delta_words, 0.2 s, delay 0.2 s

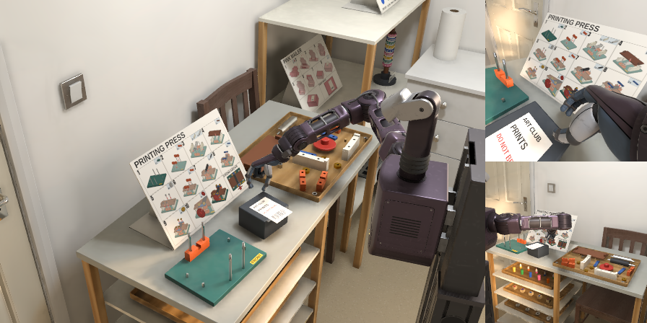R 51 1044 1443, -17 89 -42, -94 -1 35, 30, tips 13 18 105, 20 61 106, 5 61 105, -9 34 55, -18 33 50. Base. Camera 1153, 0 55 84, 100 0 0

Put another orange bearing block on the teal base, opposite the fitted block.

R right 73 away 82 tipaway 1 ccw 7 open 1t500500500i500501500m500500500r500500500l500500500
